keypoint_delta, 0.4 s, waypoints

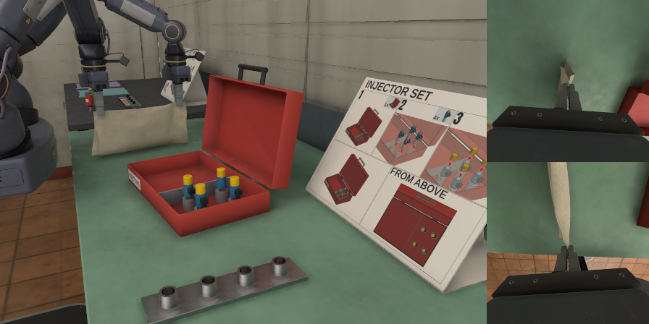R -431 237 1159, 0 100 -1, 53 0 -85, 2. L -217 237 1294, -1 100 0, 53 0 -85, 2. Base. Camera 382, 0 33 94, 100 1 0

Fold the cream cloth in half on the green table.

R532559447499501503504501495 L533560447503499496498499503 B500500500
